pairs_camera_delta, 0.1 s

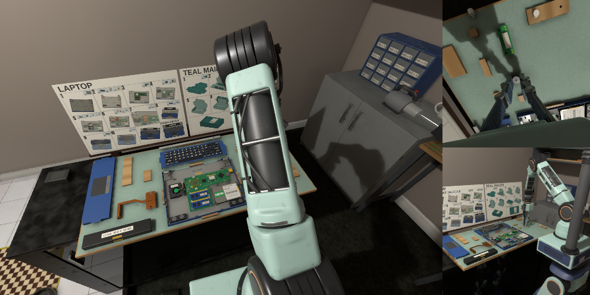R 156 29 861, 0 70 72, 27 69 -67, 18. Base. Camera 686, 0 -69 -72

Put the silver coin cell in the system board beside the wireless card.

position x=-10 y=-5 z=-14 grip=-7
